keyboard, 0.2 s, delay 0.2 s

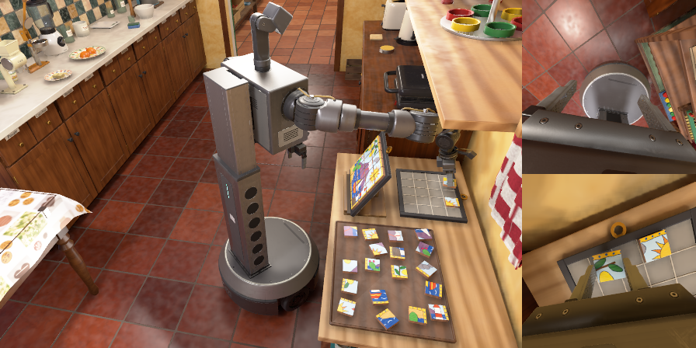R 728 1043 1190, 24 97 -10, -35 -1 -94, 49. L 107 1183 1567, 0 100 0, 55 0 -84, 110. Base. Camera 1826, -5 63 78, 100 7 0

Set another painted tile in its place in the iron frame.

R> d1 f4 w1 q1 x5
